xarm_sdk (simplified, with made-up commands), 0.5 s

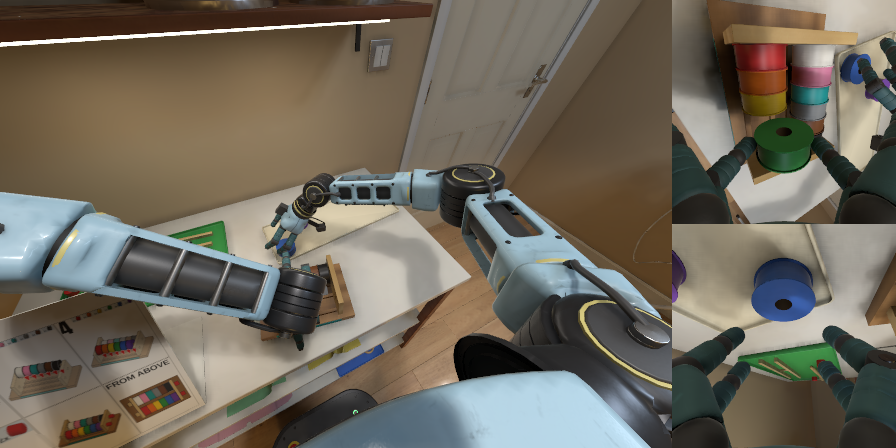R 578 -51 852, 25 56 -79, -91 41 0, 67, tips 18 -42 131, 19 42 132, -19 41 131, -19 -41 131. L 355 -56 895, 45 -8 -89, 88 -17 45, 112, tips 19 92 116, 19 -95 112, -19 -34 131, -19 35 131. Base. Camera 126 -34 1362, 62 -28 -74, -41 -91 0
right.set_servo_cartesian([577.7, -50.6, 851.9, -180.0, 38.2, -114.2])
right.set_gripper_position(511)
right.move_thumb(18.3, -41.8, 130.8)
right.move_index(18.6, 41.6, 131.5)
right.move_middle(-18.6, 41.0, 131.0)
right.move_ring(-18.6, -41.2, 130.9)
left.set_servo_cartesian([355.2, -55.9, 894.6, 153.0, -0.2, 79.4])
left.set_gripper_position(850)
left.move_thumb(19.1, 91.7, 115.6)
left.move_index(18.6, -95.0, 112.5)
left.move_middle(-18.6, -34.4, 131.0)
left.move_ring(-18.6, 34.7, 131.2)
base.move(0.0, 0.0, 0.0)

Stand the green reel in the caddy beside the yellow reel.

right.set_servo_cartesian([577.6, -51.3, 820.5, -180.1, 37.9, -114.2])
right.set_gripper_position(512)
right.move_index(18.6, 41.6, 131.6)
right.move_middle(-18.6, 41.3, 131.0)
right.move_ring(-18.6, -41.5, 130.9)
left.set_servo_cartesian([355.2, -52.6, 840.9, 153.1, -0.1, 78.9])
left.move_thumb(19.0, 91.8, 116.0)
left.move_index(18.6, -95.2, 112.3)
left.move_middle(-18.6, -28.4, 130.2)
left.move_ring(-18.6, 28.5, 130.3)
base.move(0.1, 0.0, 0.0)
